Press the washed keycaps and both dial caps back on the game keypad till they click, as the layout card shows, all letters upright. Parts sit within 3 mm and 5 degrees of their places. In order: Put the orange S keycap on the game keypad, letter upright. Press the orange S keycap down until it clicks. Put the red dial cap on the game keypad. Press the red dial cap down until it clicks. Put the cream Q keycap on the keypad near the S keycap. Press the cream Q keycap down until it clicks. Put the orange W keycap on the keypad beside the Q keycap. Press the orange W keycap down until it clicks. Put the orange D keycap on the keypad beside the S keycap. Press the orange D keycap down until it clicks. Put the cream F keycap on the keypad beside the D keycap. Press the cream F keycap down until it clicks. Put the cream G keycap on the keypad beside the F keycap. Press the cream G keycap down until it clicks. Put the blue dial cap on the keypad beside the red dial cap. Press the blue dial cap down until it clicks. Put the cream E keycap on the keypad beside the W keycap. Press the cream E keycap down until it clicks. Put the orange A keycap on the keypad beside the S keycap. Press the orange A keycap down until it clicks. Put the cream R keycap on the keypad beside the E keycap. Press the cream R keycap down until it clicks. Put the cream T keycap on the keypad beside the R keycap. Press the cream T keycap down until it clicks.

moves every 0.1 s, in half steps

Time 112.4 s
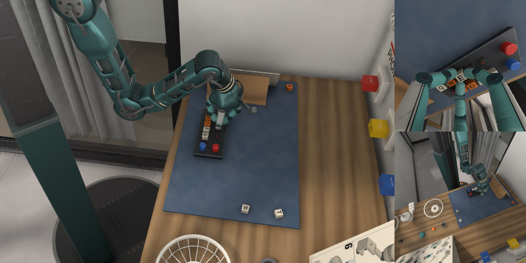C548 R516720456488599502406489468017t500484652i514508652m484509652e452698454

Ri492498496
Ri492498497
Ri492498497
Ri492498497
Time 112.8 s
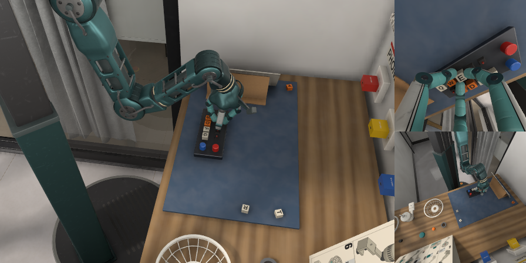C548 R516720456488599502406489468018t500484652i514508652m484509652e452698454

Rt500504499i495499498m505497498
Rt500501500i499500500m501499500
Rt500499500i501500500m499500500
Rt500498500i501501500m499501500
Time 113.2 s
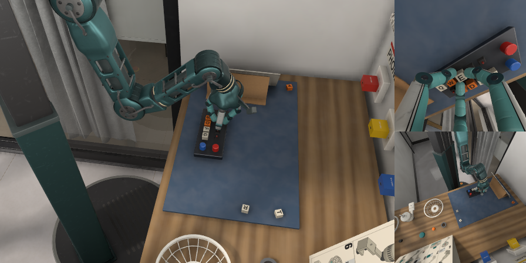C548 R516720456488599502406489468020t500483653i515509653m483510652e452698454

Rt500498499i502501499m498501499
Rt500497500i502501500m498501500
Rt500497500i503502500m497502500
Rm497502500
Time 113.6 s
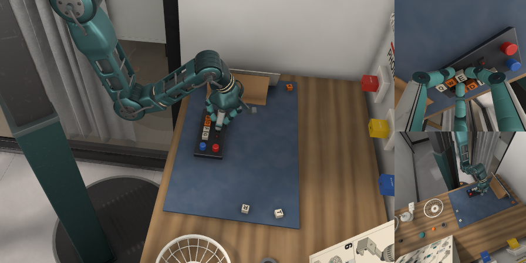C548 R516720456488599502406489468025t500479652i517510652m481511652e452698455

Rm497502500
Rm498501500
R501498498
R500494500i502501501
R498490499500500496500i502501500
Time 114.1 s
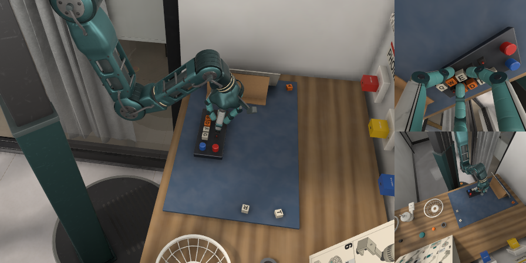C548 R516719456488599502406489468028t500479652i519511652m479512652e452698454

R496484500498500482500t500499500m500500501
R492484499496500477500m501499501
R494490500497500486500t500499500
Rt500499500
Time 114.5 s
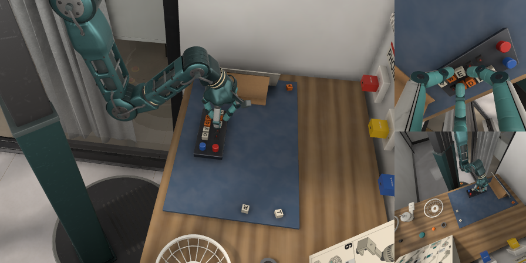C548 R515717456500600500405500468029t500478652i519511652m480512653e446699455

hold
hold
R500500500500468500500t500505500i497498500m504498500
R497500501500442500500m505497500
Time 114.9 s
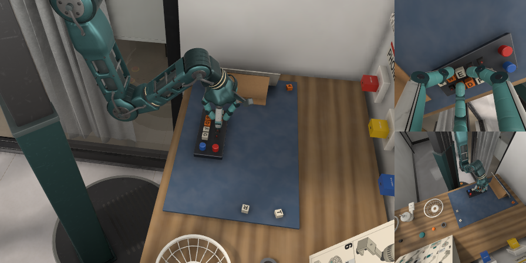C548 R515717456500600500411500454026t500480653i518511652m482511653e447699455

R498500499500456500500t500505500
Rt500505500i496498501m505497500
Rt500505500m505497500
Rt500505500i496498500m505497500
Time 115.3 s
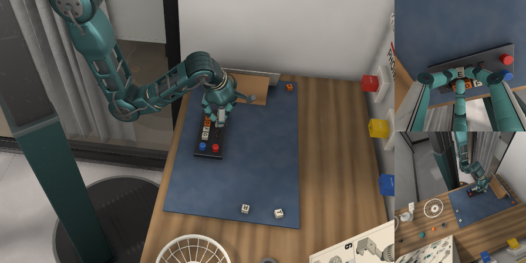C548 R515717455500600500418500443016t500485653i515509653m486508653e448699454

Rt500505500i495497500m505497500
Rt500505500i495497500m505497500
Rt500505500i495497500m505497500
Rt500505500i494497499m506497499
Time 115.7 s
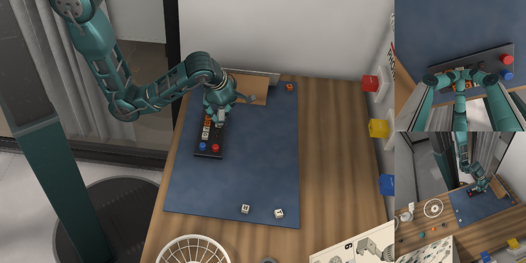C548 R515717455500600500418500443002t500492653i509505653m492504653e448699454

Rt500505500i494497499
Rt500502499i498499499m503498498
R500504500t500505497i494497497m507496496
R500506500500496500500t500506497m508495496
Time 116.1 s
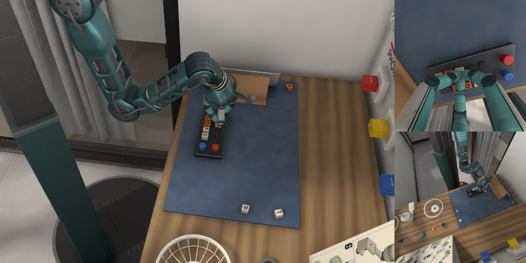C548 R515717455500600500418500443000t500493653i508504653m493504653e448699454

R500506500500484500500
R500504500500474500500t500516492i482489488m520489487
R500504500500480500500t500526483i470483475m531482473
Rt500531477i464479466m537479464
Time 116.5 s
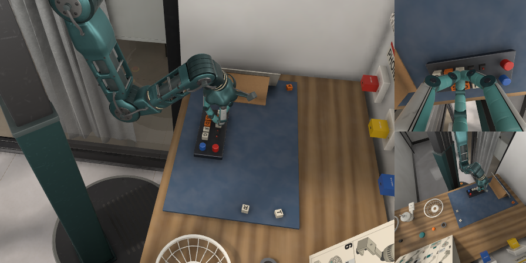C548 R515717456500600500426500433000t500494653i506503652m495503653e449698453

hold
R500504500i466480467
hold
R498510499
R496518500
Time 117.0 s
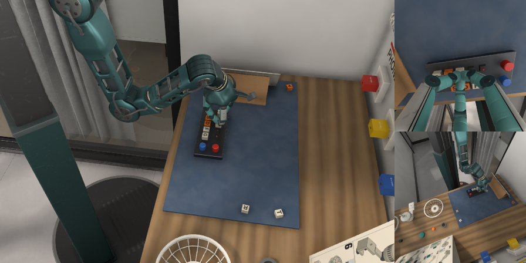C548 R515718456501600500426501433000t500494652i506503652m495503652e449699453

R494522500
R494526500
hold
hold
